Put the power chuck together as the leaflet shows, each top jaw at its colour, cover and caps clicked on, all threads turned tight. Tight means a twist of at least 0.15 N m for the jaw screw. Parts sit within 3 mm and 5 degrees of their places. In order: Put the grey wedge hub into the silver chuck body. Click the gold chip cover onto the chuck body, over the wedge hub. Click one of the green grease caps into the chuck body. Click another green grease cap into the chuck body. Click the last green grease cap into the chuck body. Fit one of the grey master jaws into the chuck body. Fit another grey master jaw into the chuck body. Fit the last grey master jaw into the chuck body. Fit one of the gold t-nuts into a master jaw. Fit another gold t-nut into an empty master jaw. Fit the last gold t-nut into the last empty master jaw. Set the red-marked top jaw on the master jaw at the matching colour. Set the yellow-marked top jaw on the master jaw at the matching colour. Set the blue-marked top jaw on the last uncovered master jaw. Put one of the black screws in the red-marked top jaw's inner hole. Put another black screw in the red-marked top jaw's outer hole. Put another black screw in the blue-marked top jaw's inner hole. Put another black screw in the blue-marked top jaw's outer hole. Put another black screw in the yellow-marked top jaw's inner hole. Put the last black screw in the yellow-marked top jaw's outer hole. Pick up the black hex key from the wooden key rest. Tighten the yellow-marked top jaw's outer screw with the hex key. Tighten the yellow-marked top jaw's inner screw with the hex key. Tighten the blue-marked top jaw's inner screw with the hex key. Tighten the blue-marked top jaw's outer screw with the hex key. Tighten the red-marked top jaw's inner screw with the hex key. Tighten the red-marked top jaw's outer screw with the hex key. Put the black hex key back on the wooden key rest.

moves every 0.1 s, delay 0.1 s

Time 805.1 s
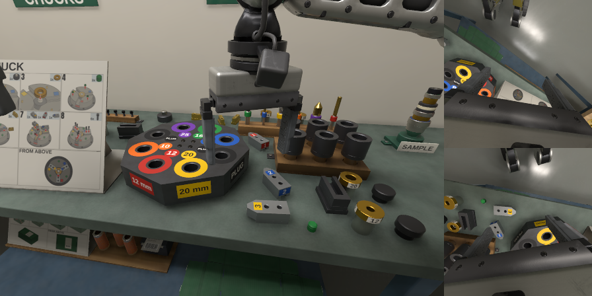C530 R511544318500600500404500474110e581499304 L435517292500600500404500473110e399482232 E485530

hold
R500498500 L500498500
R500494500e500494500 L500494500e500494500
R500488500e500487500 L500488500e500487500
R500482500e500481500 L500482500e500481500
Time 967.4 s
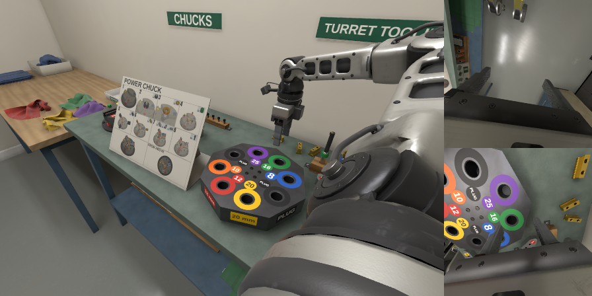C535 R548591389500600499558501581064e578517331 L410516238500600500440500420110e414480172 E447536

B427500500
B427500500
B429500500
B431500500
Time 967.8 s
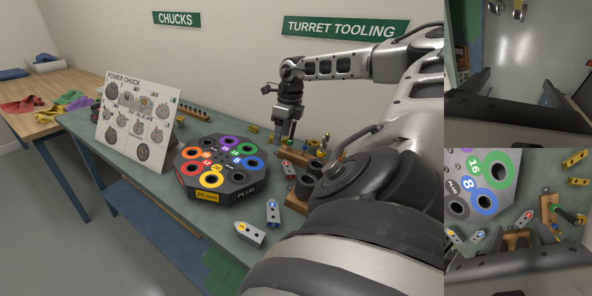C535 R548591389500600499558501581064e578517331 L410515238500600500440500420110e414480172 E447536

B433500501
B436500501
B441500500
B446500500
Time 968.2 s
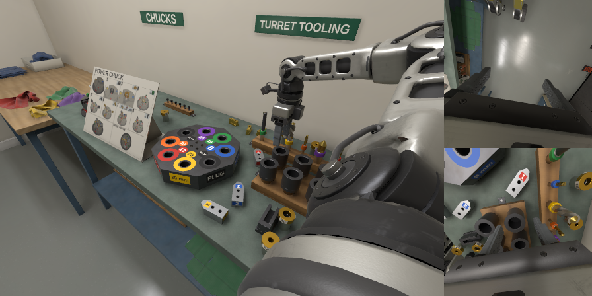C535 R548591389500600499558501581064e578517331 L410515238500600500440500420110e414480171 E447536

B451500500
B457500500
B463500500
B470500501
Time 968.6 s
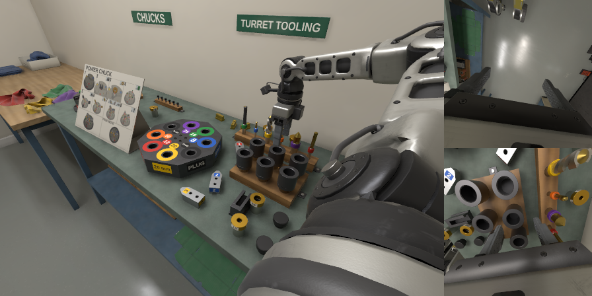C535 R548591389500600499558501581064e579517330 L410515238500600500440500420110e415480171 E447536

B477500501
B485500500
B492500500
hold
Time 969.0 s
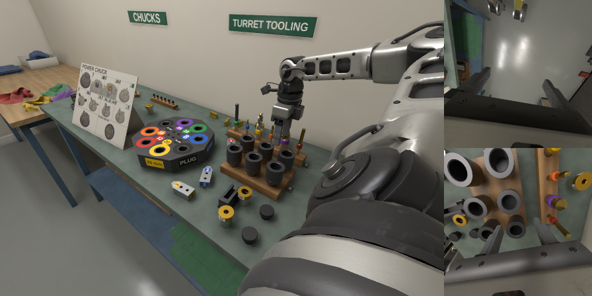C535 R548591389500600499558501581064e581517329 L410515238500600500440500420110e417480170 E447536

hold
hold
hold
R499500499500499500500
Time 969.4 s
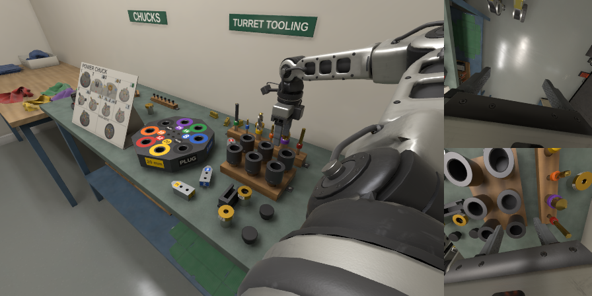C535 R548591389500600499558501581064e581517328 L410516238500600500440500420110e417480169 E447536

R492500496500493500500
R482501491500486500500
R470501484500477500500
R461502478500469500500
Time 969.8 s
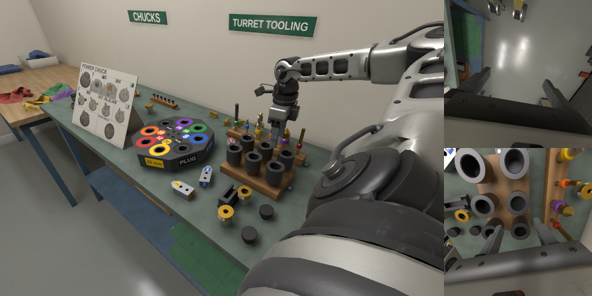C535 R543591386501600499546501589064e581517329 L410516238500600500440500420110e417480169 E447536

R457502474500463501500
R457502471500461501500
R459502469500461501500
R461504467500462500500
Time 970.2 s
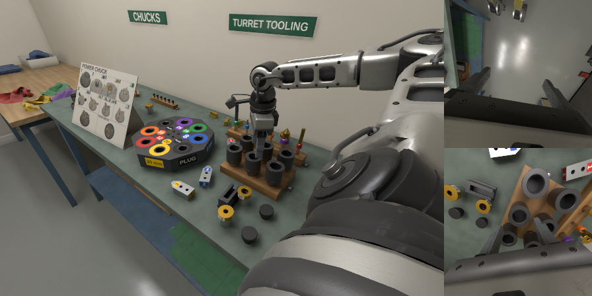C535 R525592374500600500493500600064e580520330 L410516238500600500440500420110e417480169 E447536

R464510466500462500500
R468517465500462500500
R472525465500463500500
R476530468500467501500
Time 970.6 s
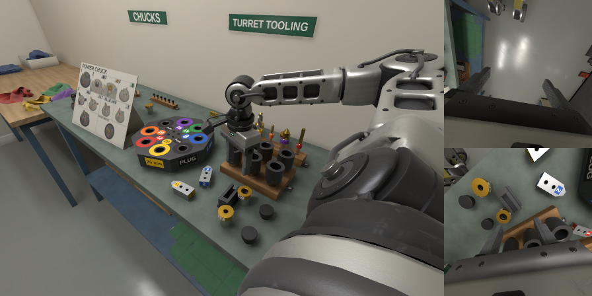C535 R510597360501600500440500580064e577527334 L410516238500600500440500420110e417480169 E447536

R483526476500475501500
R489518484500484500500
R494508492500492500500
hold
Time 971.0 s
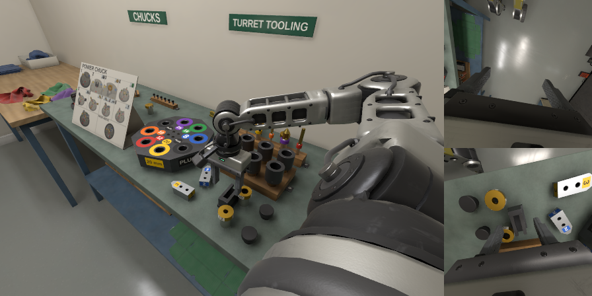C535 R504607350500600500417500556064e573536337 L410516238500600500440500420110e417480169 E447536

hold
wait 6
R500501501
hold
hold
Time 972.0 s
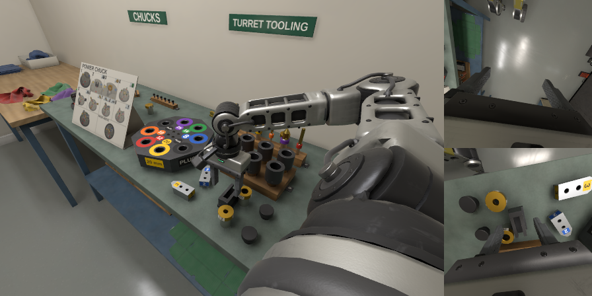C535 R504607350500600500417500555064e573537337 L410516238500600500440500420110e417480169 E447536

hold
R500506499500500500488
R501511499
R501513499
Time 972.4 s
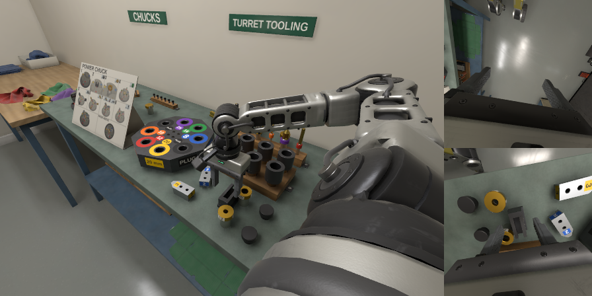C535 R504609350500600500417500555052e573537337 L410516238500600500440500420110e417480169 E447536

R500512500
R500511500
R500511500
R500510500
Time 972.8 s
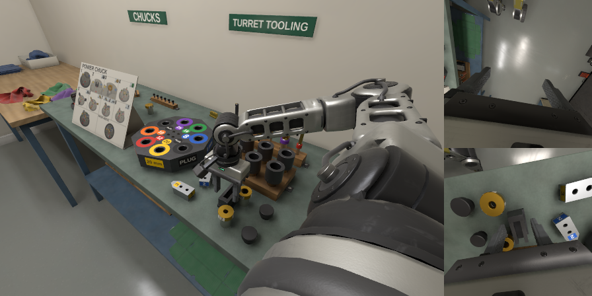C535 R504614350500600500417500555052e572539337 L410516238500600500440500420110e417480169 E447536

R500509500
R500506500
hold
hold
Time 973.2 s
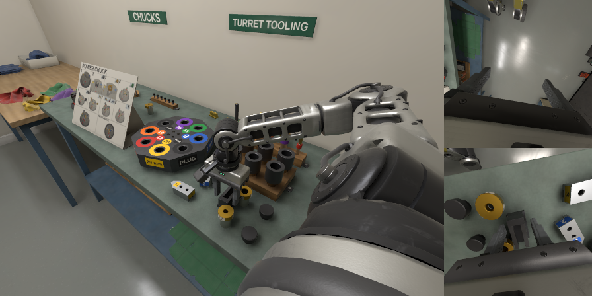C535 R504617350500600500417500555052e572541337 L410516238500600500440500420110e417480169 E447536

R500499500500499500460
R500499500500499500460
R500500500500500500460
R500500500500500500490
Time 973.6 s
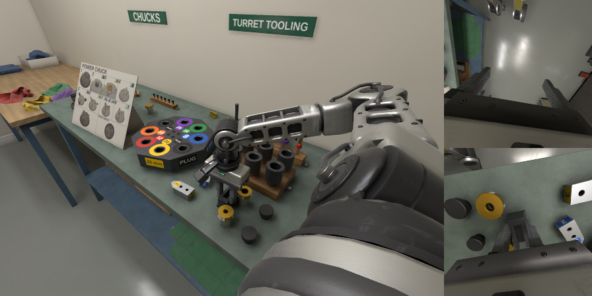C535 R504617350500600500416500555032e572541337 L410516238500600500440500420110e417480169 E447536

R500500500500500500490
R500500500500500500490
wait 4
R497497502
R494494504
R491491506
R490490506
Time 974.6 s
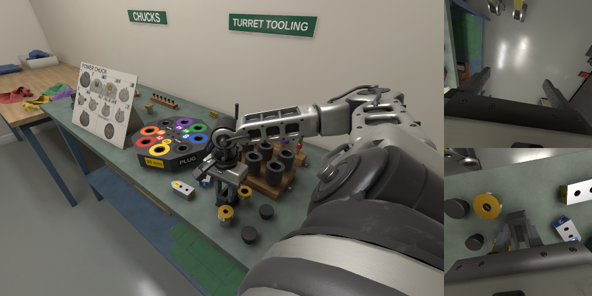C535 R502616351500600500416500555032e571542338 L410515238500600500440500420110e417480169 E447536

R492486505
R494486504
R497490502
hold
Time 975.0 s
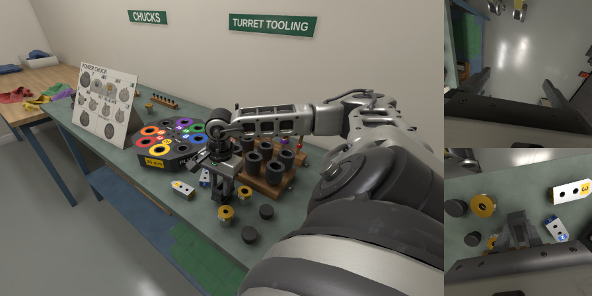C535 R499611353500600500416500555032e569545338 L410515238500600500440500420110e417480169 E447536

hold
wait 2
Re498493502
hold
Re499491502
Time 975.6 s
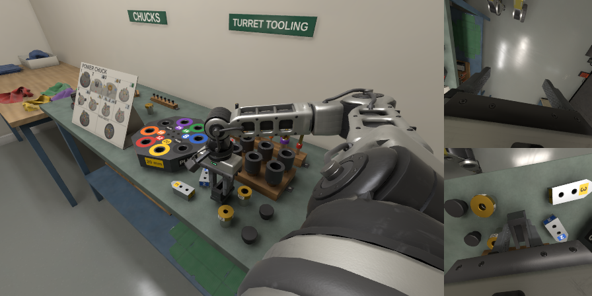C535 R499611353500600500416500555032e569544339 L410515238500600500440500420110e417480169 E447536

hold
Re499492502
hold
Re500493502
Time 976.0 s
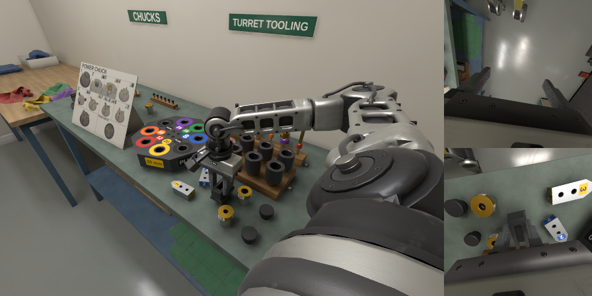C535 R499611353500600500416500555032e568541339 L410515238500600500440500420110e417480169 E447536

hold
Re500494502
hold
Re499496502
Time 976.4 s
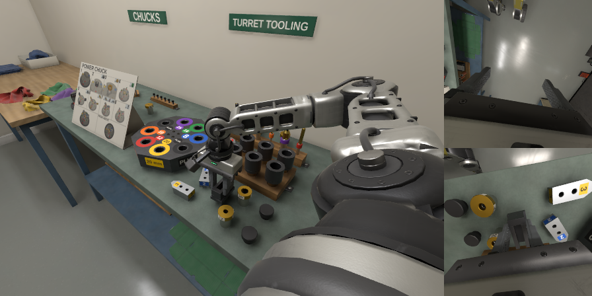C535 R499611353500600500416500555032e568539340 L410515238500600500440500420110e417480169 E447536

R500498500
Re498494501 Le500500500
hold
Re498494501 Le500500500
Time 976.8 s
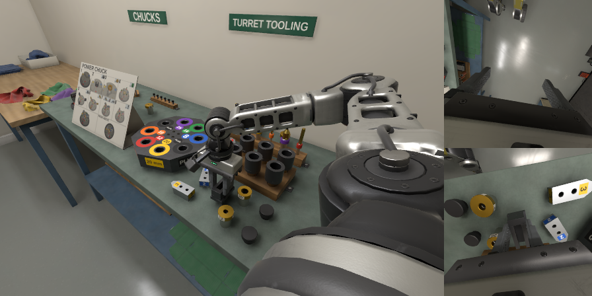C535 R499611353500600500417500555032e567537340 L410516238500600500440500420110e417480169 E447536

hold
Re498494501 Le500500500
hold
R499496501501500500500e498493501 Le500500500
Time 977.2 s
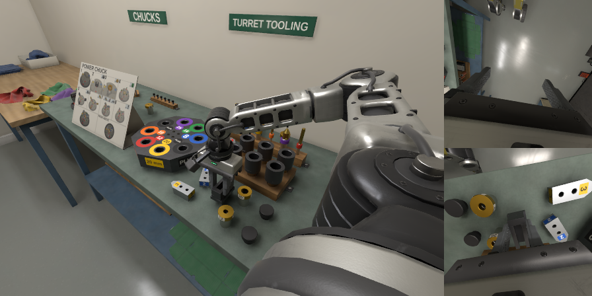C535 R499612353500600499416500555032e567535340 L410515238500600500440500420110e417480169 E447536

R500497500e498493500
Re498492501 Le501499500
Re497492500
hold
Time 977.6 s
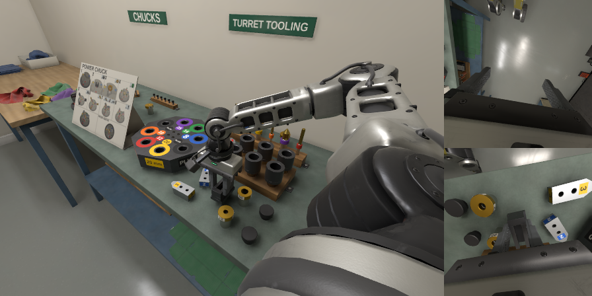C535 R499612353500600500417500555032e566532341 L410516238500600500440500420110e417480169 E447536

hold
hold
R500487501
R501474502
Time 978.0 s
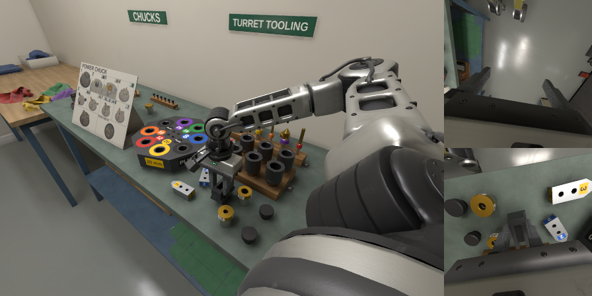C535 R499611353500600500416500555032e566531341 L410516238500600500440500420110e418480169 E447536

R503459508501503500500
R508450515500506500500
R515449526500509500500
R522455536500512500500
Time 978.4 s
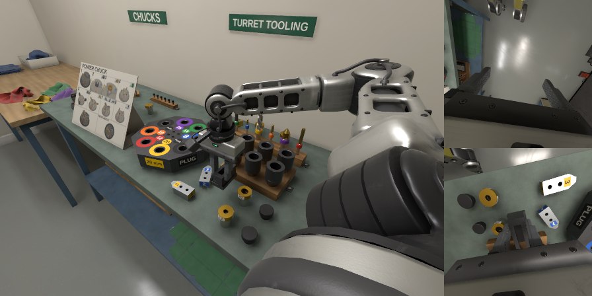C535 R501596356500600500419500558032e570532339 L410516238500600500440500420110e418480169 E447536

R530469544501515500500
R536483549501517499500
R542492549500518499500
R544493547500517500500
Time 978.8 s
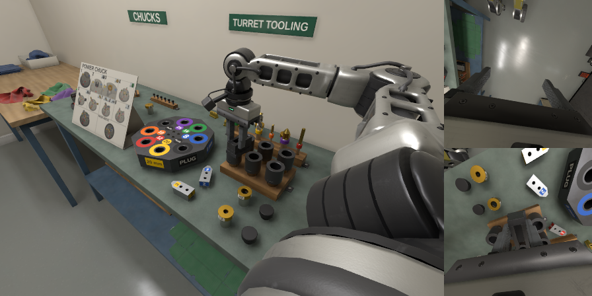C535 R513583374500600500433500574032e574534336 L410516238500600500440500420110e417480169 E447536

R545494541501516500500
R543494534501514499500
R533495525501511499500
R522496516501507499500
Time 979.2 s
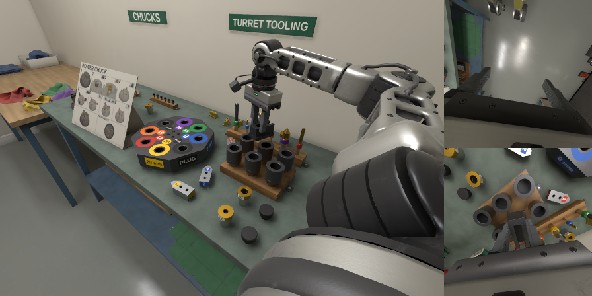C535 R531581392500600499452500588032e575535335 L410516238500600500440500420110e417480169 E447536

R510497508
R503497503500501499500
hold
hold
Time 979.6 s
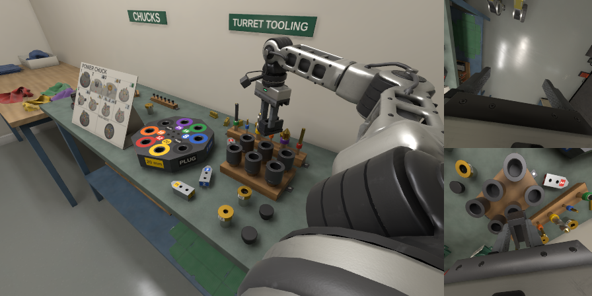C535 R537581396500600500458500591032e575534336 L410516238500600500440500420110e417480169 E447536

hold
hold
R500498499
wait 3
B502500500
B508500500
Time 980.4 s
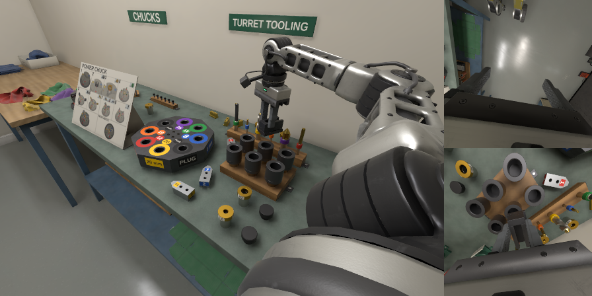C535 R537581396500600500458500591032e575534336 L410516238500600500440500420110e417480169 E447536

B517500500
B526500500
B534500500
B541500500
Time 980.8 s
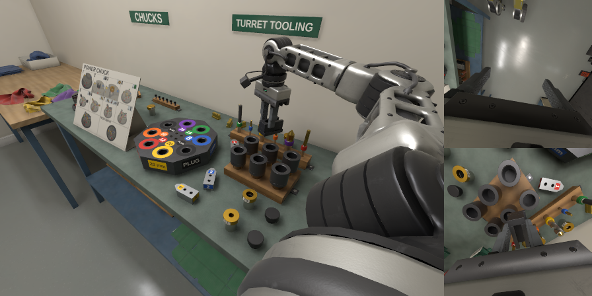C535 R537581396500600500458500591032e575534336 L410515238500600500440500420110e417480169 E447536

B548500500
B554500500
B560500500
B564500500
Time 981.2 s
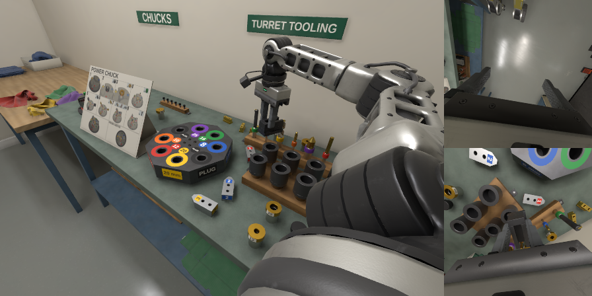C535 R537581396500600500458500591032e575534336 L410515238500600500440500420110e417480169 E447536

B567500500
B570500500
B571500500
B571500500
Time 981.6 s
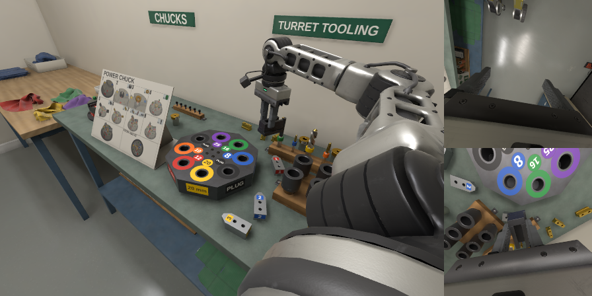C535 R537581396500600500458500591032e575534336 L410515238500600500440500420110e417480169 E447536

B570500500
R500497499 B568500500
B565500500
B561500500
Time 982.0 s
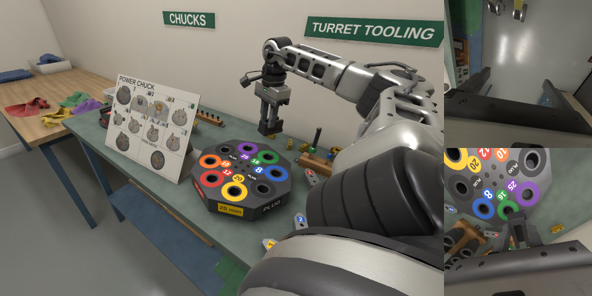C535 R537581396500600500458501591032e575534336 L410516238500600500440500420110e418480169 E447536

B556500500
B550500500
B543500500
B536500500
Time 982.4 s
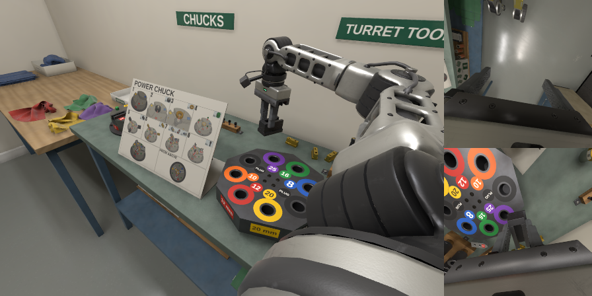C535 R537581396500600500458501591032e575534336 L410516238500600500440500420110e418480169 E447536

B528500500
B519500500
B510500500
B505500500
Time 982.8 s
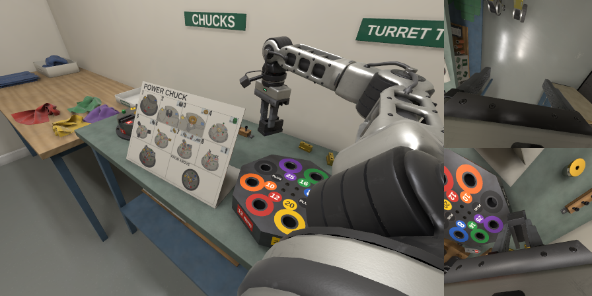C535 R537581396500600499458501591032e575534336 L410516238500600500440500420110e418480169 E447536

B507500500
B514500500
B524500500
B533500499
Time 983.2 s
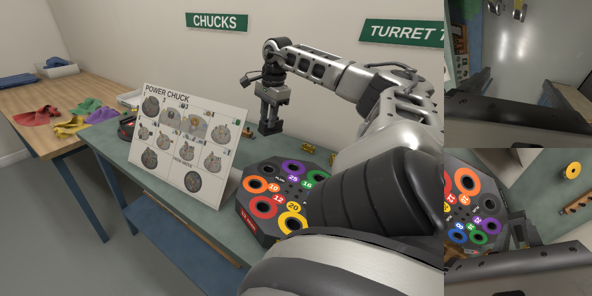C535 R537581396500600500458500591032e574534336 L410515238500600500440500420110e417480169 E447536

B541500499
B548500499
B554500500
B559500500
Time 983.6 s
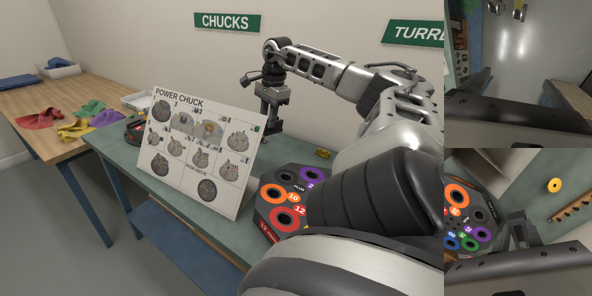C535 R537581396500600500458500591032e574534336 L410515238500600500440500420110e417480169 E447536

B563500499
B566500499
B569500499
B571500499
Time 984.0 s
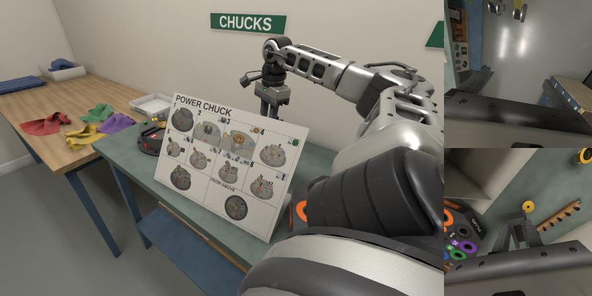C535 R537581396500600500458500591032e575534336 L410516238500600500440500420110e417480169 E447536

B571500499
B570500499
B569500499
B566500499
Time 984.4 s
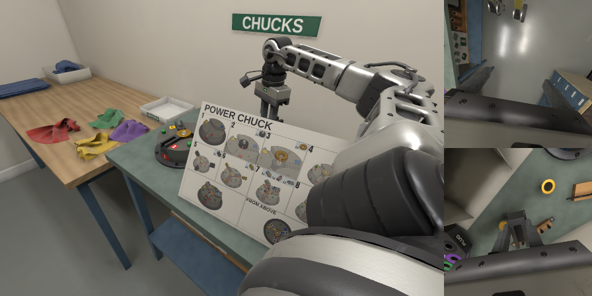C535 R537581396500600500458501591032e575534336 L410516238500600500440500420110e418480169 E447536

B562500499
B557500499
B552500499
B545500500
